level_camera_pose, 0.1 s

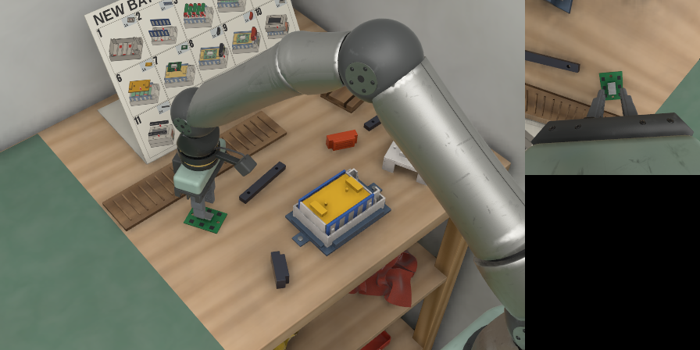R -104 1019 826, 0 100 0, -37 0 -93, 27. Base. Camera 1065, 0 75 66, 100 0 0
R474755456500600500463500407027 B500500500

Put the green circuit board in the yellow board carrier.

R474756457
